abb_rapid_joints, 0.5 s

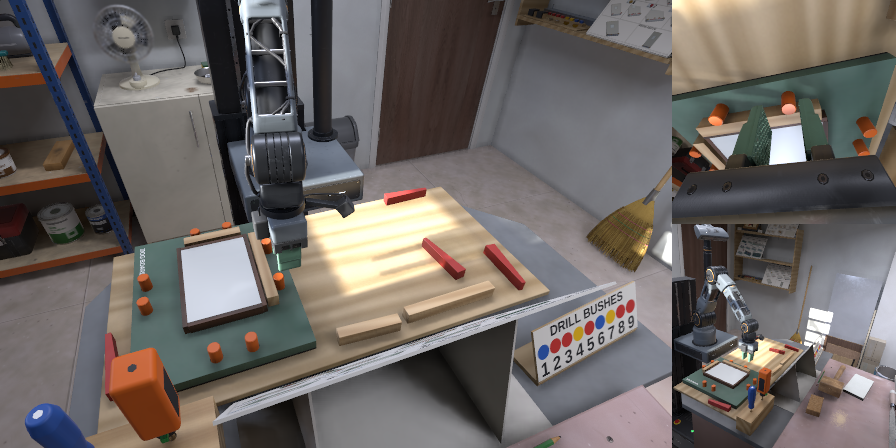R joints 10 18 116 -1 46 -99, 450 -73 957, 0 -1 -100, 100 -2 0, 31. Torso joints 505. Base. Camera 932 -168 1420, -72 28 -63, 35 94 1
MoveAbsJ [10.5,18.2,116.3,-0.5,45.8,-98.7], vmax, fine, tool0;
g_MoveTo 31.2;
Set_torso [505.0];
Set_base [0.0,0.0,0.0];

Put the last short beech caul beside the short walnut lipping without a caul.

MoveAbsJ [-0.6,34.3,92.2,0.3,53.5,-86.9], vmax, fine, tool0;
